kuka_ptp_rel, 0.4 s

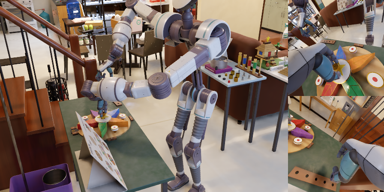R joints 46 110 -75 133 24 -36 88, 379 -541 964, 0 1 -100, 95 -31 0, 23, tips 24 28 133, 25 89 135, 8 55 93. L joints 80 2 -85 62 105 -80 -85, 608 -223 901, 0 2 -100, 78 63 1, 34, tips 21 -31 153, 30 -85 154, 6 -85 154. Torso joints 547. Camera 1435 1262 1819, -56 -70 -43, -77 64 -3

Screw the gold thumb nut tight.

R: PTP_REL {A1 -0.11, A2 -0.15, A3 -0.09, A4 -0.14, A5 -0.02, A6 0.00, A7 -0.04}
R: GRIP(23.1)
L: PTP_REL {A1 -0.77, A2 9.19, A3 -2.53, A4 16.73, A5 -14.09, A6 22.96, A7 42.67}
SET_torso({t1 0.9})
